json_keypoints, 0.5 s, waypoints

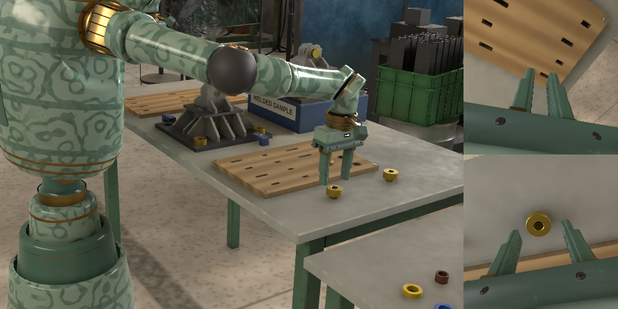R 466 -533 874, -1 1 -100, -100 0 1, 54. L 430 362 985, 0 1 -100, -96 -27 0, 18. Base. Camera -393 -1426 1376, 51 79 -35, 84 -54 2
{"right": {"points": [466.9, -534.7, 993.5, 502.8, -532.9, 873.2, 429.0, -533.0, 873.8]}, "left": {"points": [430.7, 361.1, 1104.5, 412.2, 356.9, 984.5, 448.6, 367.3, 984.5]}, "base": [0.0, 0.0, 0.000]}

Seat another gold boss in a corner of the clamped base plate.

{"right": {"points": [467.9, -534.4, 988.1, 502.5, -533.1, 867.8, 431.7, -532.6, 868.3]}, "left": {"points": [430.7, 361.1, 1104.5, 412.3, 357.0, 984.5, 448.6, 367.3, 984.6]}}
